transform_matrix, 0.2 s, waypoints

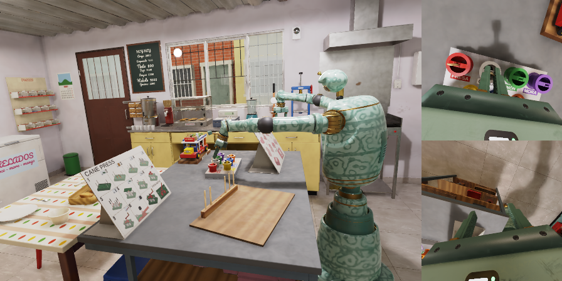R 591 -392 1078, 0 0 -100, -62 -78 0, 69. L 711 375 971, 39 15 -91, 43 -90 3, 9. Base. Camera -239 1610 1413, 61 -77 -21, -79 -61 -7
right matrix: 0.781 -0.624 -0.001 0.591 -0.624 -0.781 0.005 -0.392 -0.004 -0.003 -1.000 1.078; gripper: 0.069
left matrix: 0.815 0.426 0.393 0.711 0.398 -0.904 0.154 0.375 0.421 0.031 -0.907 0.971; gripper: 0.009
base: 0.000 0.000 0.000

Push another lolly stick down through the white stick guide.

right matrix: 0.781 -0.624 -0.002 0.592 -0.624 -0.781 0.004 -0.392 -0.004 -0.002 -1.000 1.077
left matrix: 0.819 0.426 0.385 0.711 0.398 -0.904 0.155 0.376 0.414 0.026 -0.910 0.966; gripper: 0.000
